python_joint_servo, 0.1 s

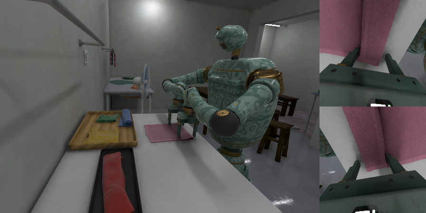R joints 78 32 -87 127 108 -115 41, 350 -91 20, 2 1 -100, 100 1 2, 77. L joints 73 27 -82 125 110 -122 47, 344 68 19, 1 -1 -100, -100 -1 -1, 77. Torso joints 298. Base. Camera 686 835 386, -23 -94 -26, -97 22 6
right.servo_j([1.353, 0.560, -1.512, 2.216, 1.878, -2.004, 0.716])
right.gripper.move(0.077)
left.servo_j([1.269, 0.470, -1.438, 2.183, 1.915, -2.137, 0.828])
left.gripper.move(0.077)
torso.move(0.298)
base.move(0.000, 0.000, 0.000)

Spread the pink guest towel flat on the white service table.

right.servo_j([1.353, 0.563, -1.513, 2.227, 1.869, -2.004, 0.723])
right.gripper.move(0.074)
left.servo_j([1.271, 0.471, -1.438, 2.182, 1.918, -2.137, 0.828])
left.gripper.move(0.074)
